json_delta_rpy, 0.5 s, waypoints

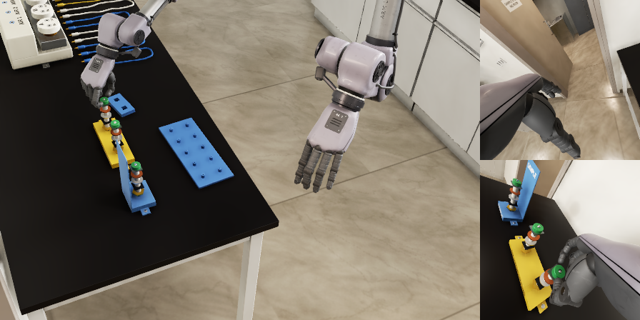R 354 -454 128, -1 -1 -100, 100 9 -1, 17, tips 15 24 108, 23 69 109, 5 44 74, -11 40 66, -27 37 60. L 494 296 420, 0 0 -100, -100 0 0, 96, tips 15 12 123, 26 -105 124, 5 -106 125, -16 -106 122, -40 -102 103. Base. Camera 1338 602 1285, -62 -36 -70, -55 84 5

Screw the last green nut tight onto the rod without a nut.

{"right": {"position": {"x": 3.2, "y": 3.7, "z": 0.7}, "rotation": {"roll": 0.6, "pitch": -0.3, "yaw": 55.4}, "grip": 0.18, "thumb": {"thumb_x": 0.3, "thumb_y": -0.8, "thumb_z": 0.0}, "index": {"index_x": 0.0, "index_y": 0.1, "index_z": 0.0}, "middle": {"middle_x": 0.0, "middle_y": 0.0, "middle_z": 0.1}, "ring": {"ring_x": 0.0, "ring_y": 0.0, "ring_z": 0.1}, "little": {"little_x": -0.3, "little_y": -0.1, "little_z": 0.1}}, "left": {"position": {"x": 0.6, "y": -0.1, "z": 0.3}}, "base": {"forward": 0.1, "left": 0.0, "turn_left": 0.0}}
